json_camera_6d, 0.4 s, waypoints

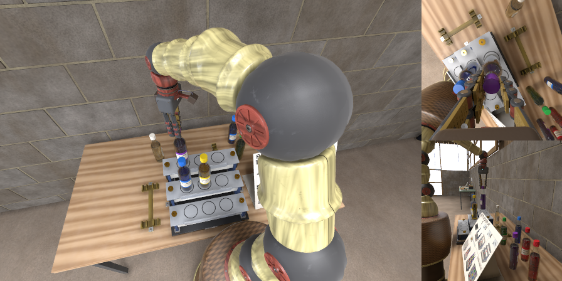R -129 -42 723, 0 63 78, 24 -75 61, 27. Base. Camera 1716, 0 -63 -77
{"arm": {"position": [-0.129, -0.042, 0.723], "rotation": [-0.970, -0.186, 0.155, 0.242, -0.754, 0.610], "gripper": 0.027}, "base": [0.000, 0.000, 0.000]}

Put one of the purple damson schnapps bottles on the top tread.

{"arm": {"position": [-0.130, -0.042, 0.723], "rotation": [-0.971, -0.186, 0.152, 0.240, -0.752, 0.614], "gripper": 0.016}, "base": [0.000, 0.000, 0.000]}
